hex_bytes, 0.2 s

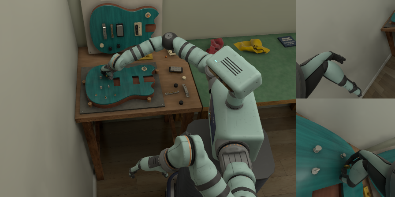R -211 1177 1152, 7 99 10, -83 0 56, 0, tips 15 31 89, 16 46 90, 6 37 53. L 19 809 382, 0 100 0, 100 0 -6, 81, tips 13 10 103, 18 -89 104, 3 -90 105. Base. Camera 1223, 1 76 65, 100 -2 0

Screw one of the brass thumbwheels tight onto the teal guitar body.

800800800800800800FFF8008008008087EC7FD8008008007FD804800800800800000800800800800800800800800800800800800
